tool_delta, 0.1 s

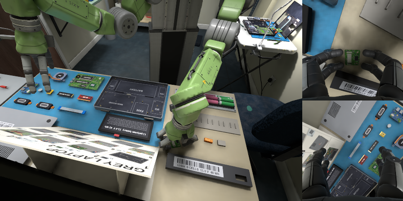R -364 310 368, -20 96 -18, -39 9 92, 126, tips 18 -74 147, 18 74 147, -18 74 147, -18 -74 147. L 96 519 225, 0 100 0, 98 0 19, 42, tips 18 29 130, 18 -29 130, -18 -29 130, -18 29 130. Base. Camera 1337, 0 76 64, 100 -1 0

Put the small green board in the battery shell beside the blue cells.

R500500500500500500500i500500500 L501500501500499500499t500501500i500500500m500499500r500500500 B500500500
